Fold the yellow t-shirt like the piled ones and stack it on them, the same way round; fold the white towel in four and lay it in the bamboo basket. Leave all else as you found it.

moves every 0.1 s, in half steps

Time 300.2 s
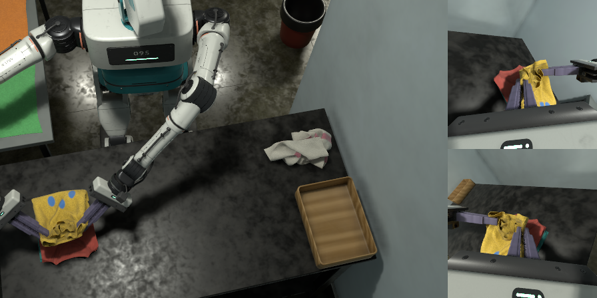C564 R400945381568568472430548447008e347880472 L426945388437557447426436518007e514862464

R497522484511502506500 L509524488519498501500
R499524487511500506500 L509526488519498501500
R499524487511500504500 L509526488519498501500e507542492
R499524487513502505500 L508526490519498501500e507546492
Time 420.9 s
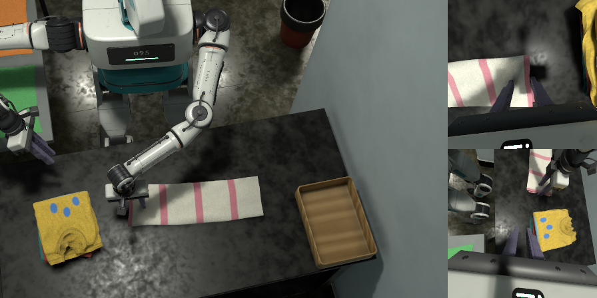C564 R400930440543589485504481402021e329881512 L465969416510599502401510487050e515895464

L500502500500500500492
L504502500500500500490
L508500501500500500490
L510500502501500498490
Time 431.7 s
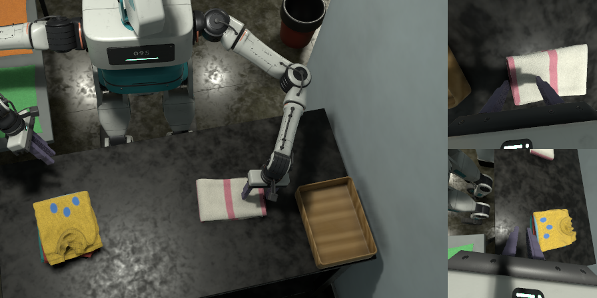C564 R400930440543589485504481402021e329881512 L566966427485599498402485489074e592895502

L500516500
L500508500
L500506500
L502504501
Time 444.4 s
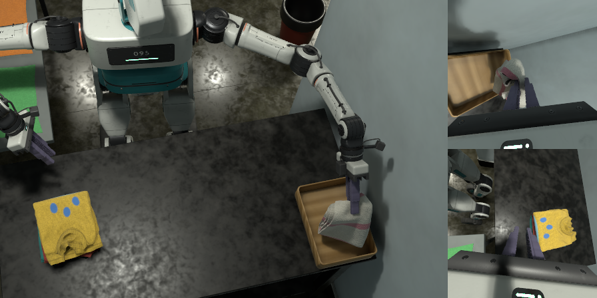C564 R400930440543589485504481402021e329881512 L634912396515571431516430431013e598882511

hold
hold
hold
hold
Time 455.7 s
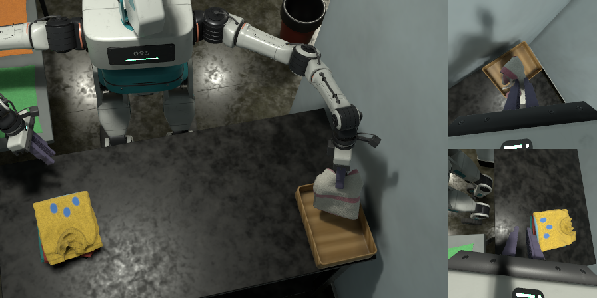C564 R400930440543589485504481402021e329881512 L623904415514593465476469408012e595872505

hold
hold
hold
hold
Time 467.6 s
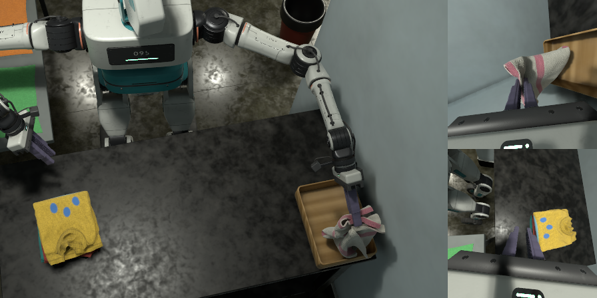C564 R400930440543589485504481402021e329881512 L636912386528556422493582557009e598881511

L502502494497494501500
L501504492498492499500
L501504492498492499500
L502504490498490499500
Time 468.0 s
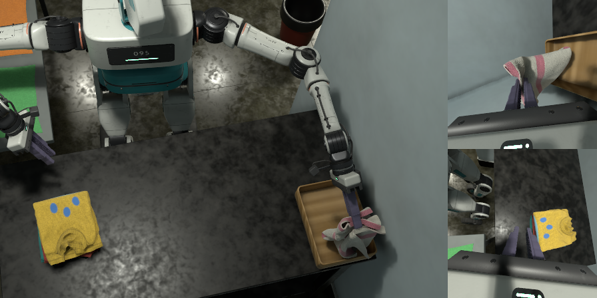C564 R400930440543589485504481402021e329881512 L637913384532556423489583555009e598882509

L502508490500488500500
L502508488499488502500
L504508489497488501500
L502512488497488501500
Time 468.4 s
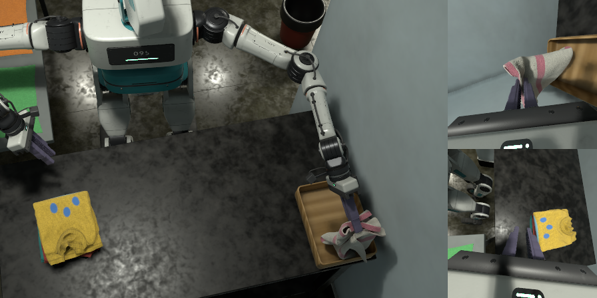C564 R400930440543589485504481402021e329881512 L637915382539555426484583554009e596882505

L503514486500488500500
L503514486500488500500
L504512489497488501500
L502514488497488501500
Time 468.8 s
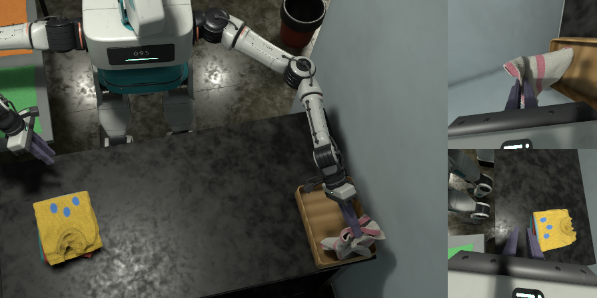C564 R400930440543589485504481402021e329881512 L638918379545555430479583552009e593883500

L503516486499490502500
L501518485499490502500
L502516488499490502500
L503514491499490502500
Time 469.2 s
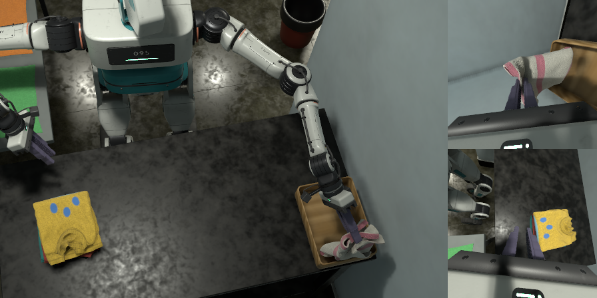C564 R400930440543589485504481402021e329881512 L638922376549556433474583550009e590885495

L503512493
L500508496498496499500
hold
hold
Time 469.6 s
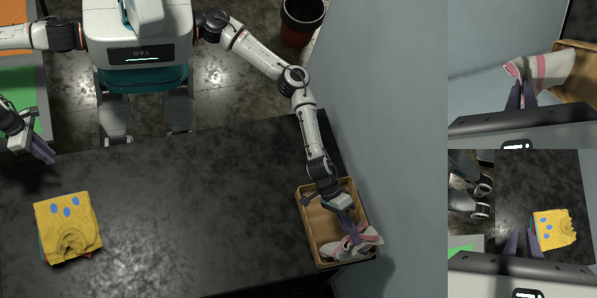C564 R400930440543589485504481402021e329881512 L638923375551555434473583549009e588885493

hold
L502498501499500502500
hold
hold
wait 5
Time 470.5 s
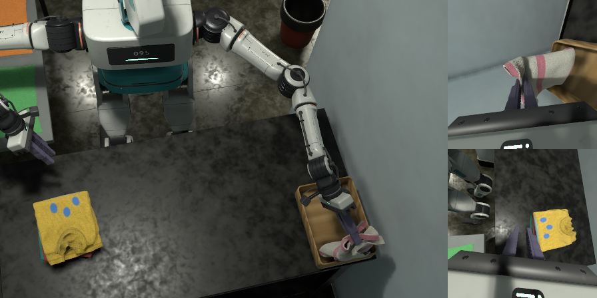C564 R400930440543589485504481402021e329881512 L638923375551556434473583549009e588885493

L499504502498502499500
L498510506498504499500
L499514508497504501500
L498514510496506500500
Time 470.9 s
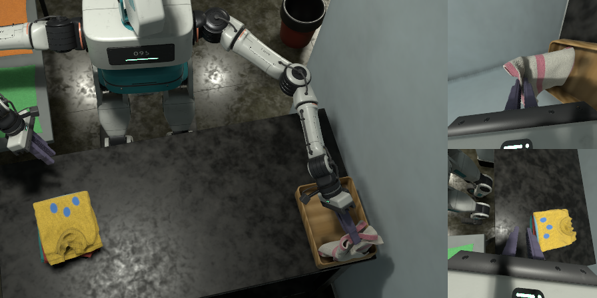C564 R400930440543589485504481402021e329881512 L638925376549555432475583549009e590886495

L498514510496506500500
L498514512496508500500
L498514512498508499500
L499516515498508499500
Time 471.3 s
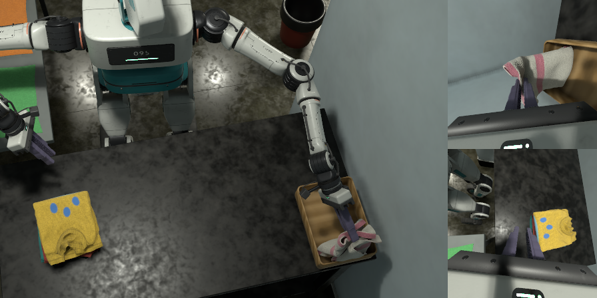C564 R400930440543589485504481402021e329881512 L638928379545553428478585549009e593888501

L497518514497508501500
L498518516499508502500
L496518518500508500500
L497518518500508500500
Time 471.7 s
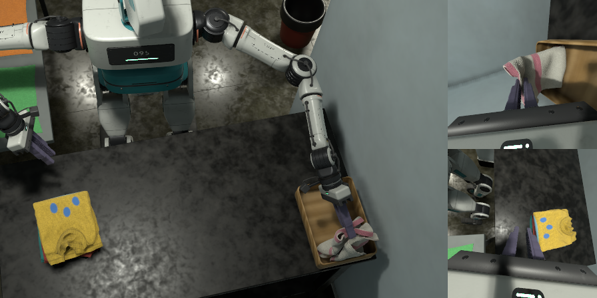C564 R400930440543589485504481402021e329881512 L637932383540553425481585550009e596889506

L497518518500508500500
L495520519500508500500
L495520519500508500500
L495520519500508500500
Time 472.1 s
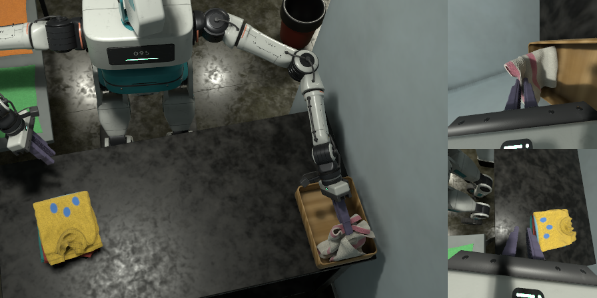C564 R400930440543589485504481402021e329881512 L636937387536553423484584551009e598889511

L496520522500510500500
L494520521502510501500
L496520522504508501500
L494520521504508501500
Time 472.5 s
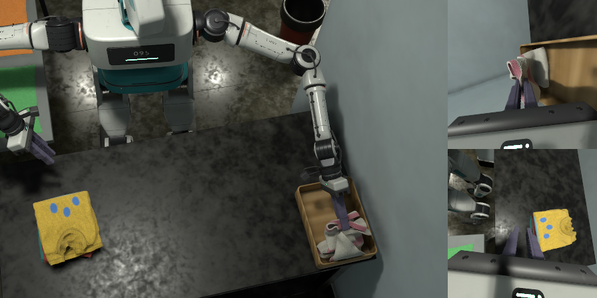C564 R400930440543589485504481402021e329881512 L635941392530555422486583554009e599889516

L496520522504508501500
L494520521504508501500
L494520521506508502500
L494518521507506503500
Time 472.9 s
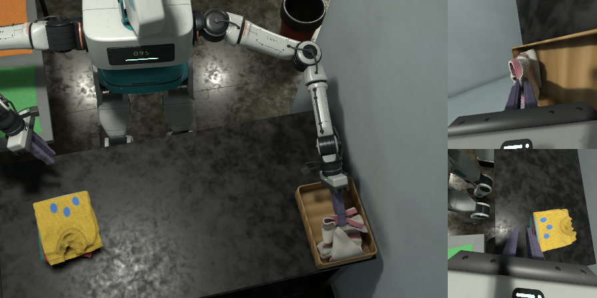C564 R400930440543589485504481402021e329881512 L634946397525558423488581557008e600889520

L494520521507506503500
L496520522510504502500
L496520522509504503500
L495518519509504505500
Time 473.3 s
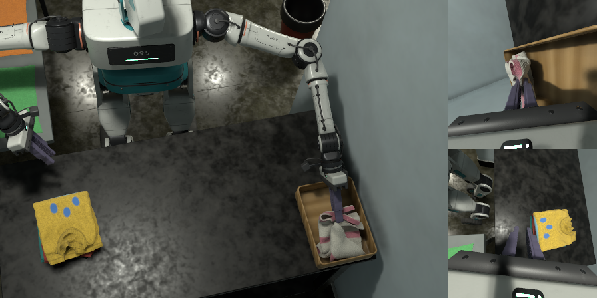C564 R400930440543589485504481402021e329881512 L633950402521563426488577562008e601888522

L495518519509502505500
L496518518509500503500
L496520518509500503500e501492498
L496518518509502505500
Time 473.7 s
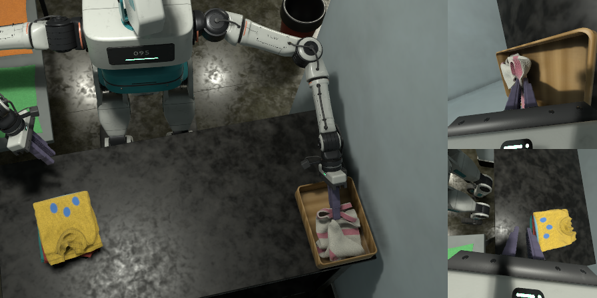C564 R400930440543589485504481402021e329881512 L632954405518568429486573567008e601888523

L497516518509502503500
L496520518509500503500
L497518514509500503500
L497516514509500503500
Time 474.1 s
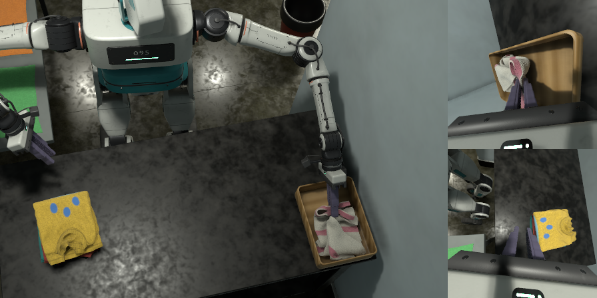C564 R400930440543589485504481402021e329881512 L631957409516572433485569571008e601887523

L497516514507500503500
L498516512507500503500
L498514510507500503500
L497510507506500502500
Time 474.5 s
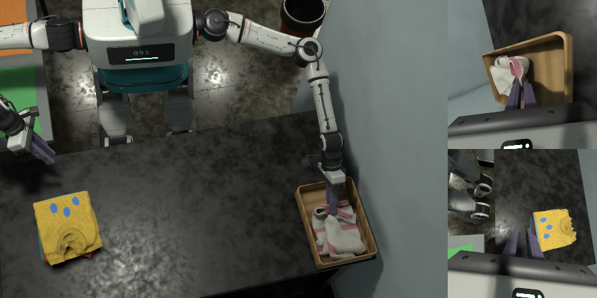C564 R400930440543589485504481402021e329881512 L631961411515576437484565574008e601888523

L498506506
hold
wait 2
L500500500502500501500
L500500500500500500517
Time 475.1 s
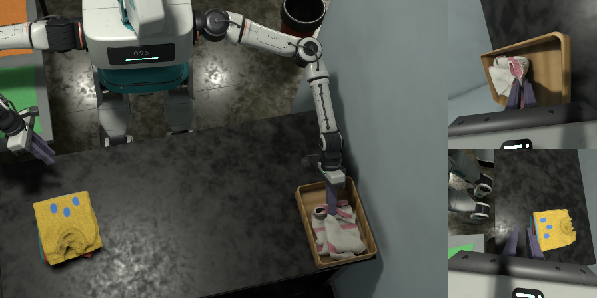C564 R400930440543589485504481402021e329881512 L631961412514576437483564575008e601888523

hold
hold
hold
hold
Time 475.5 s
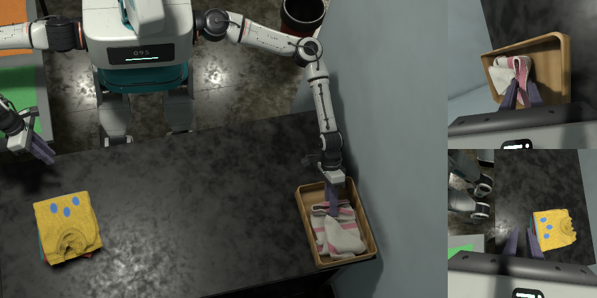C564 R400930440543589485504481402021e329881512 L631961412514576437483565575025e601888524

hold
L500500500500500500509
hold
hold
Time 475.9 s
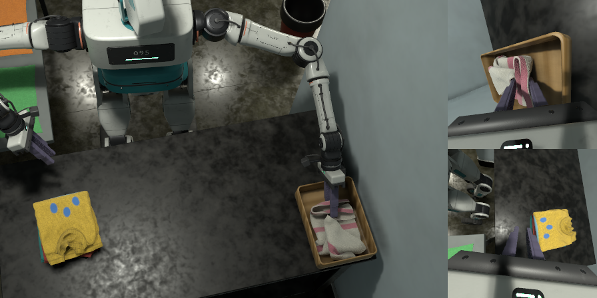C564 R400930440543589485504481402021e329881512 L631961412514576437483565575034e601888523

hold
L500500500502500501500
L500500500506500502500
L499500502507500503500
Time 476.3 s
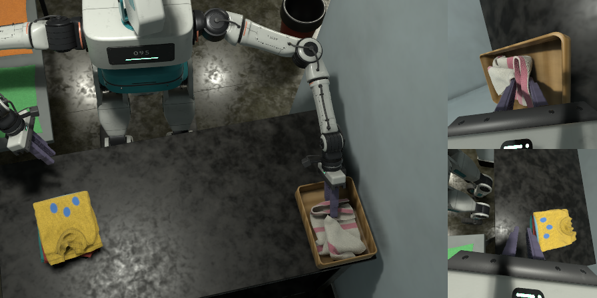C564 R400930440543589485504481402021e329881512 L631961412514578439483563576034e601888523

L499502502510500502500
L499504502512500502500
L499502504512500502500
L500502506512500502500
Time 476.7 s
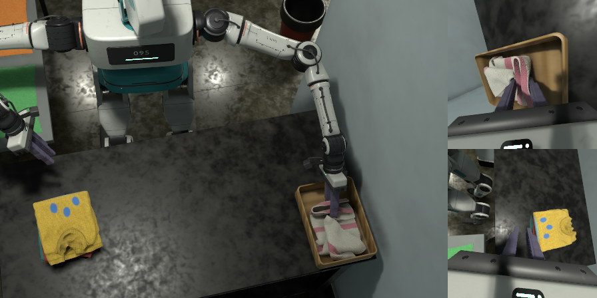C564 R400930440543589485504481402021e329881512 L631962413512583445482556581034e600888519

L498502506512500502500
L497502507512500502500
L498502510514500503500
L498502512514500503500
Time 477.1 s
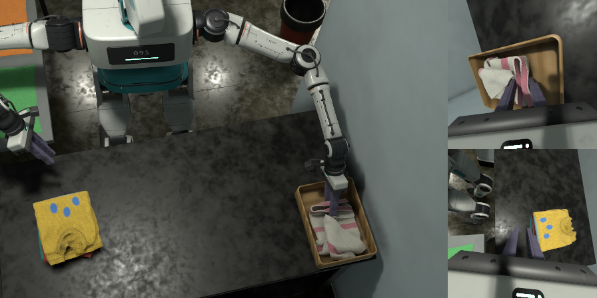C564 R400930440543589485504481402021e329881512 L630963415510589455481546587034e599888515

L497502514514500503500
L496502518516500504500
L497502518516500504500
L497500520518500504500
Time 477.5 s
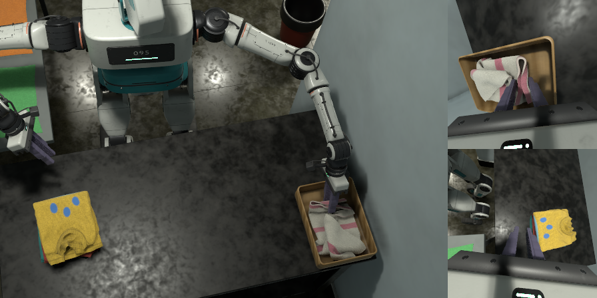C564 R400930440543589485504481402021e329881512 L629963419508594465480535591034e598887512

L494498521518500504500
L494496521516500504500
L496496522514500503500
L494488521512500502500
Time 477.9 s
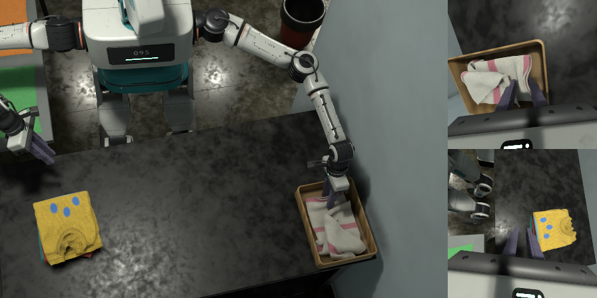C564 R400930440543589485504481402021e329881512 L628962423505597476479524595034e597886508

L495478519508500501500
L499470515
L500466504498498499500
L501468498494496498500
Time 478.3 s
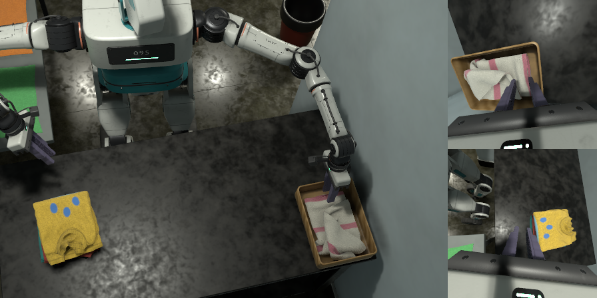C564 R400930440543589485504481402021e329881512 L628955426505597478478523595034e598884511

L503468497490494498500
L504468495488494498500
L504472495488494498500
L503476493488494498500
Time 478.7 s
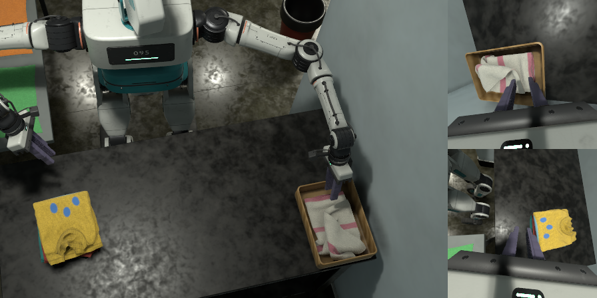C564 R400930440543589485504481402021e329881512 L629949425509595470474532591034e600882516

L503478491491494497500
L505480491491494497500
L506482489491494497500
L507484488493494497500
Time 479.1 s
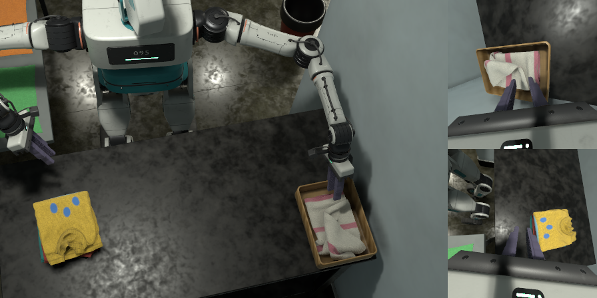C564 R400930440543589485504481402021e329881512 L630944422513592463471539587034e601882519

L505484487493496497500
L505486487493496495500e502490505
L505488487493494495500
L505490487493494497500
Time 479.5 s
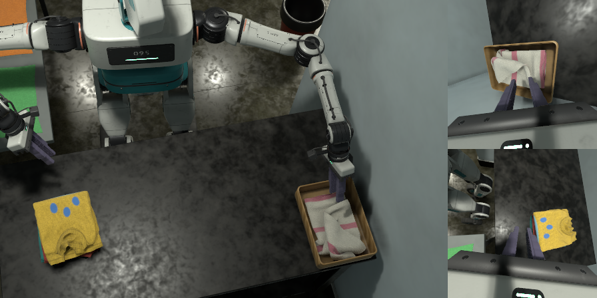C564 R400930440543589485504481402021e329881512 L631941419517590459469544584034e601880520

L504492489494496498500
L503494493496498499500
hold
L501500498
hold
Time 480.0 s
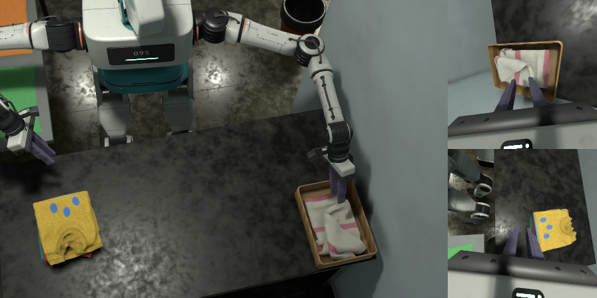C564 R400930440543589485504481402021e329881512 L631940418518588457468547582034e601880520

hold
L501504496494504498500
L503508493489508496500
L503512493486508497500
